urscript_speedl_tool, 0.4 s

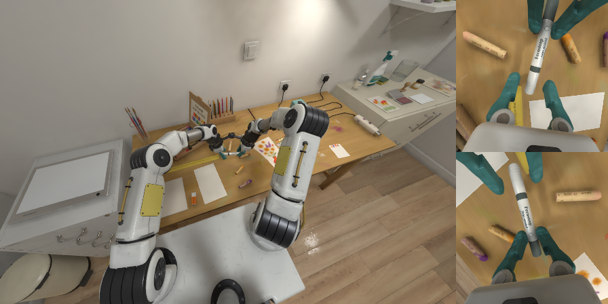R 64 683 505, -35 94 -2, -6 0 100, 14. L -24 682 498, 34 94 3, 7 0 -100, 38. Camera 1513, 0 80 60, 100 0 0

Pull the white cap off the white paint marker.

speedl(in_tool([0.000, 0.000, 0.000, 0.00, 0.00, 0.00]), a=5) # right
rq_move(255) # right
speedl(in_tool([-0.001, 0.000, 0.001, -0.01, 0.00, 0.00]), a=5) # left
rq_move(253) # left
